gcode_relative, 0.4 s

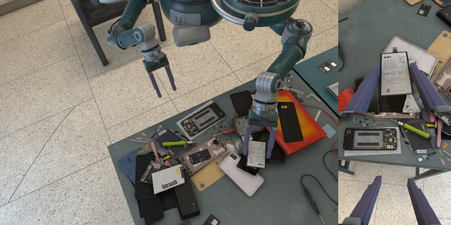R 388 5 843, 35 36 -87, 71 -70 0, 50. L 525 367 832, 63 11 -77, 17 -99 0, 59. Camera 890 311 1665, -43 -27 -86, -35 93 -12

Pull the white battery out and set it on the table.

T2 G91 G1 X35.0 Y63.8 Z-13.8 A1.0 B-4.2 C15.5 S46.1
